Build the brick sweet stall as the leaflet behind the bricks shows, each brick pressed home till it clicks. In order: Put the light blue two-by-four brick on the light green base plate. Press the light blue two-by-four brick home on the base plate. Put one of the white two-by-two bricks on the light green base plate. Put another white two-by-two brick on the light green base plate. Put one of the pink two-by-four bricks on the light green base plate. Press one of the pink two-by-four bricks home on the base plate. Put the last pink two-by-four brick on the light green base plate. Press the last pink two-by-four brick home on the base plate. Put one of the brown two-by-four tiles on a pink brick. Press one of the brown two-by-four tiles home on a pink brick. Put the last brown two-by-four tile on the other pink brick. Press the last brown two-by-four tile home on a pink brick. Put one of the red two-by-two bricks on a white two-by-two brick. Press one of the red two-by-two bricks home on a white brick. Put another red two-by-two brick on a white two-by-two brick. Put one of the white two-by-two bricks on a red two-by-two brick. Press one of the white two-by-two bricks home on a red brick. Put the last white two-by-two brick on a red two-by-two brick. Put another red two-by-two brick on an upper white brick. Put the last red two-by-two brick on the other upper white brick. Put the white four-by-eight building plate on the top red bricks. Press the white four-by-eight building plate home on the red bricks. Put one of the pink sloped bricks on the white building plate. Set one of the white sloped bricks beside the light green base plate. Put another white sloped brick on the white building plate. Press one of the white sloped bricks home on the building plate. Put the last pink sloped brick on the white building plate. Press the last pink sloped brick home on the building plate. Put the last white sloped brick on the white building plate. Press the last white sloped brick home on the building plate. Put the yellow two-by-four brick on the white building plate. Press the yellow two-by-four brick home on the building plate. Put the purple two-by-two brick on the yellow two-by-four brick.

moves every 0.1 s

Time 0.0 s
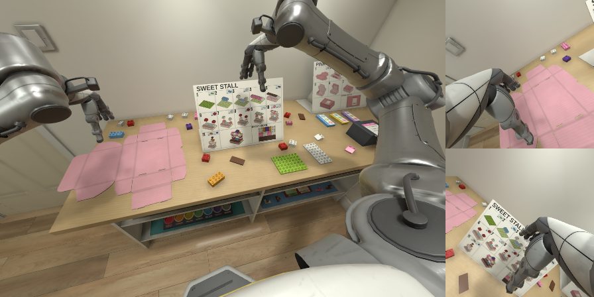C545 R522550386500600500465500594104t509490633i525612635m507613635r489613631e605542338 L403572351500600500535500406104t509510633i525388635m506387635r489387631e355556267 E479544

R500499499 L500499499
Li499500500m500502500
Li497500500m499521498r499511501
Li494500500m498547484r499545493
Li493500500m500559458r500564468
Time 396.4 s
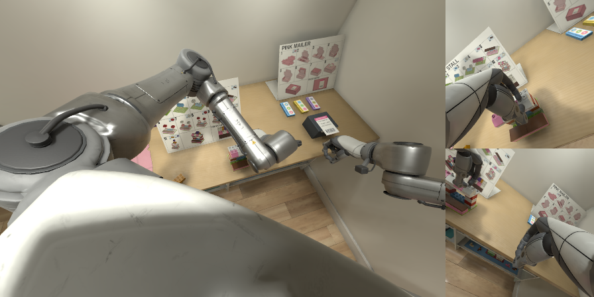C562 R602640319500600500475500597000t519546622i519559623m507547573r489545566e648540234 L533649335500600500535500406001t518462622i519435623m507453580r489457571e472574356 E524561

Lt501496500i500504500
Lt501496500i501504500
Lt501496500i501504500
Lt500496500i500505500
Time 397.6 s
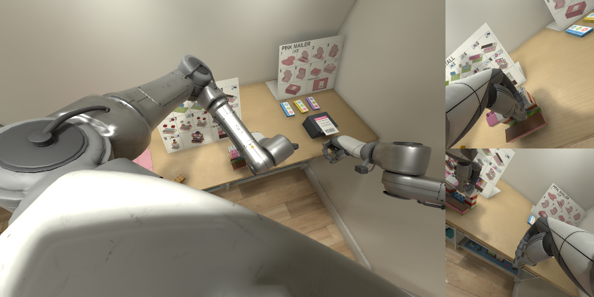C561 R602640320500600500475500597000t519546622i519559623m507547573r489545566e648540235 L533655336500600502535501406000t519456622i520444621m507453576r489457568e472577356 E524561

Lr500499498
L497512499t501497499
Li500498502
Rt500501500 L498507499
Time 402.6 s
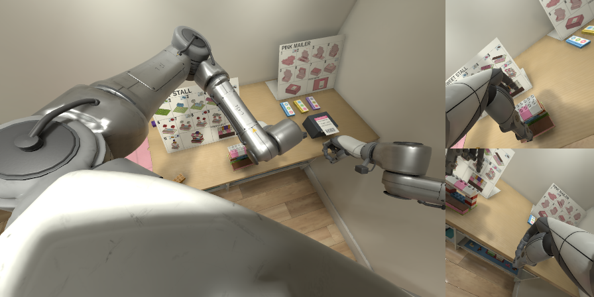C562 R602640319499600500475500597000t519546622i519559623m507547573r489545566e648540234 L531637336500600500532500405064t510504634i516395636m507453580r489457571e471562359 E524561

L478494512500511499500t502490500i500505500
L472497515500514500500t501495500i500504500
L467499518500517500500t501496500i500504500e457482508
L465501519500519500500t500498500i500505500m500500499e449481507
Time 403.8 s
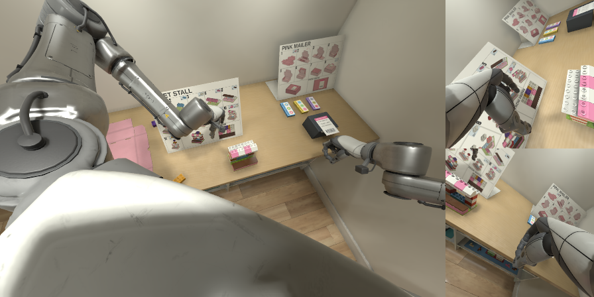C562 R602640319500600500475500597000t519546622i519559623m507547573r489545566e649540234 L488642356499600500457499410051t511495634i516402636m507453580r489457572e409544357 E524561

L449520501500517499500e444497471
L449523492500514499500e446507467
L451525483499510499500e452512467
L455523473500507500500e462511471
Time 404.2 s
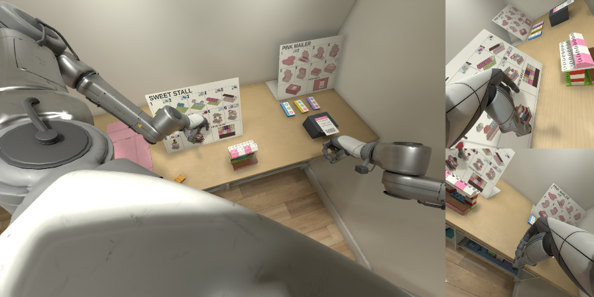C562 R602640319500600500475500597000t519546622i519559623m507547573r489545566e649540234 L468651352500600500441500419051t511495634i516402636m507453580r489457572e387546344 E524561

L459516465500506500500e469505474
L464509459500506500500e471501475
L468502454499506500500
L472498450499505500500e474499471
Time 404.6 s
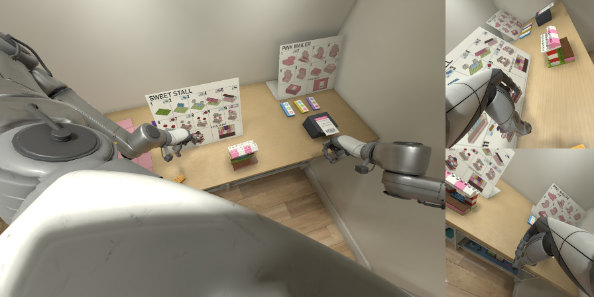C562 R602640319500600500475500597000t519546622i519559623m507547573r489545566e649540234 L454655334500600500434500425051t511495634i516402636m507453580r489457572e375547332 E524561

L476494449499504500500
L479495448499504500500
L482500449499504499500
Re500500501 L485510457500503500500e489514485
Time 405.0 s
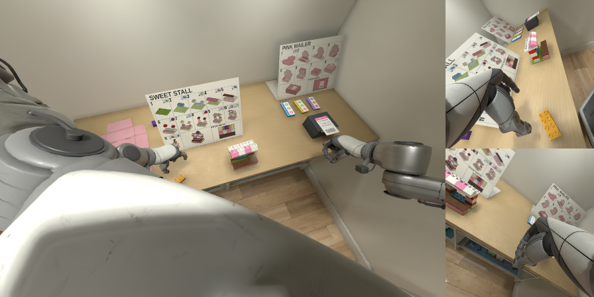C562 R603640320500600500475500597000t519546622i519559623m507547573r489545566e649540234 L445654314500600500430500429051t511495634i516402636m507453580r489457572e366547322 E524561

L488520468500502500500
L492525480499502500500
L496523490
L499516496
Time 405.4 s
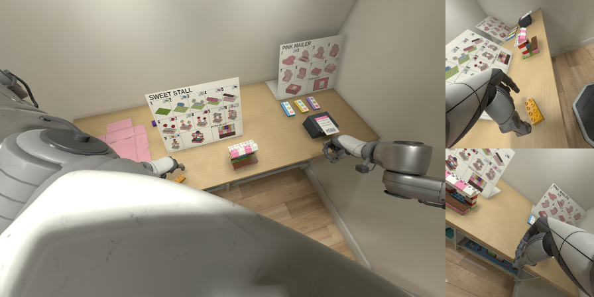C562 R603640320500600500475500597000t519546622i519559623m507547573r489545566e649540234 L443663307500600500428500430051t511495634i516402636m507453580r489457572e366555320 E524561

L500507499
hold
L500499499
hold
hold
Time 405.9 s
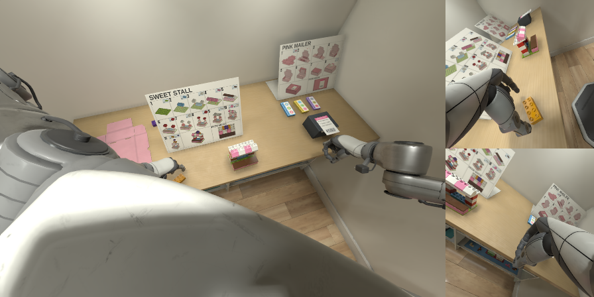C562 R603640320500600500475500597000t519546622i519559623m507547573r489545566e649540234 L443664307500600499428500430051t511495634i516402636m507453580r489457572e366557321 E524561

hold
L501499500
hold
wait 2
L501505498501499500500
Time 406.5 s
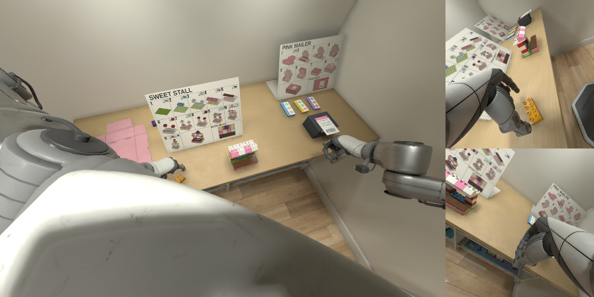C562 R603640320500600500475500597000t519546622i519559623m507547573r489545566e649540234 L443664307500600499428500430051t511495634i516402636m507453580r489457572e366557321 E524561

L502512498
L501518498
L501520499500499500500
L500517499e508516504
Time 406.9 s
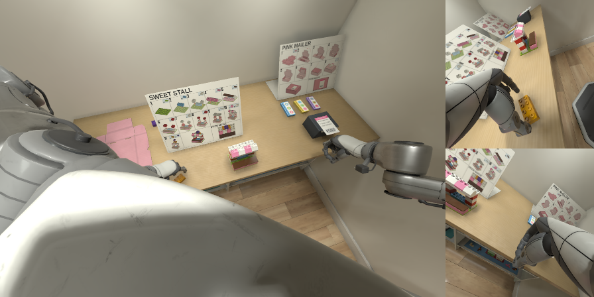C562 R603640320500600500475500597000t519546622i519559623m507547573r489545566e649540234 L443670307500600500429500429051t511495634i516402636m507453580r489457572e368564322 E524561

L500513499e508512505
L500509499e504507503
L500505498
hold
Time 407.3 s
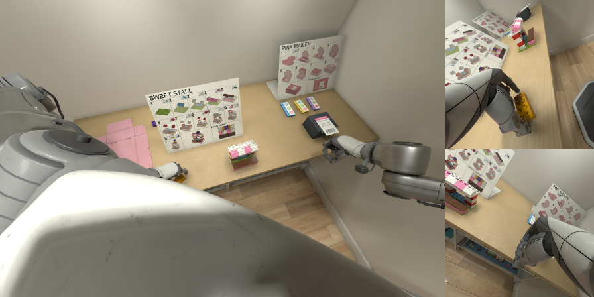C562 R603641320500600500475500597000t519546622i519559623m507547573r489545566e649540234 L444675307500600500430500429051t511495634i516402636m507453580r489457572e370568323 E524561

L500500499
Lt500499500
Lt501496500i500504500
hold
Lt501496500
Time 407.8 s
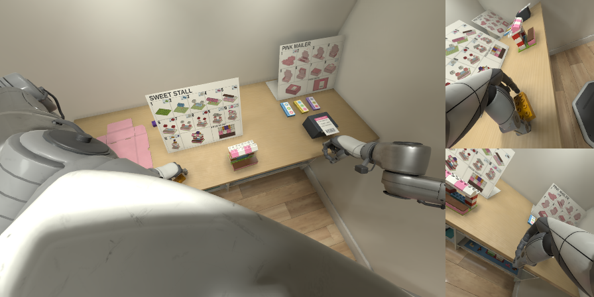C562 R603641320500600500475500597000t519546622i519559623m507547573r489545566e649540234 L444676307500600500430500429047t512493634i516405636m507453580r489457572e370568323 E524561

Lt501496500i500504500
Lt501496500i500504500
Lt501496500i500504500
Lt501496500i500504500
Li500504500
Lt500496500i500505500r500500499
Lt500485499i501516499m500500497r500500497
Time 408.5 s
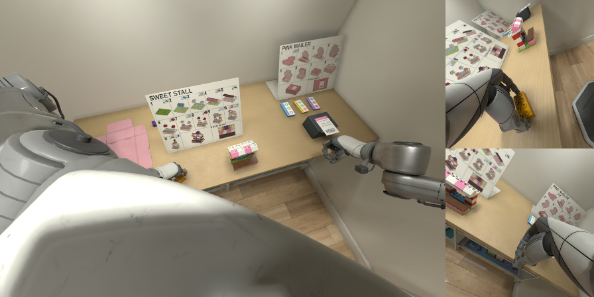C562 R603640320500600500475500597000t519546622i519559623m507547573r489545566e649540234 L444676307500600500430500429039t512488634i516411636m507453580r489457572e370568323 E524561

Lt502473496i503526496
Lt502470494i503529494m500500496r500500497
Lt502469494i503530494m500500497r500500497
Lt502469494m500500497r500500497
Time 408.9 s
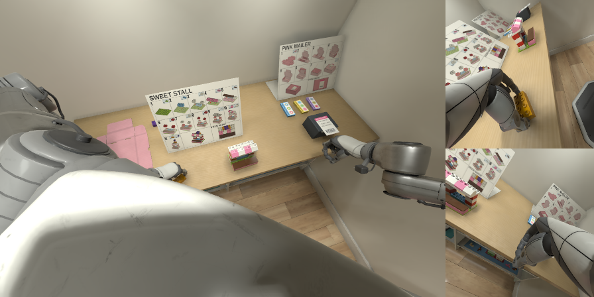C562 R603640320500600500475500597000t519546622i519559623m507547573r489545566e649540234 L444676307500600500430500429037t513486634i517413636m507453576r489457568e370568323 E524561

Lt502469494m500500497r500500497
Lt502469494m500500497r500499497
L499498499t502469494m500500497r500499497
L500491499t502469494m500500497r500499497
